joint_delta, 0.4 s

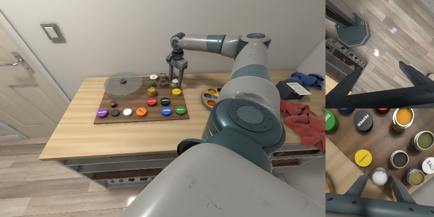R joints 88 84 -95 90 -90 82 -76, 485 -661 51, 0 0 -100, 99 -15 0, 70. L joints -1 116 13 129 118 -83 41, 379 422 272, 0 0 -100, 0 100 0, 128. Torso joints 730. Base. Head -51 49. Camera 103 -61 572, 42 -51 -75, -77 -64 0

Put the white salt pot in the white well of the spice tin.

R496499498498500495499460 B500500500
